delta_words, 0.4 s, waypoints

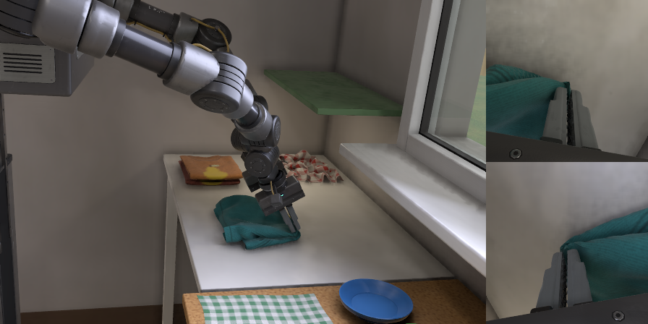R 178 607 1302, 47 88 10, -85 48 -19, 4. L 145 607 1452, 47 88 10, 86 -48 19, 4. Base. Camera 1386, 3 32 95, 100 -8 0

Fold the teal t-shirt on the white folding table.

R right 8 down 9 away 2 tipaway 1 tipright 1 open 2 L right 8 down 9 away 2 tipright 1 open 2
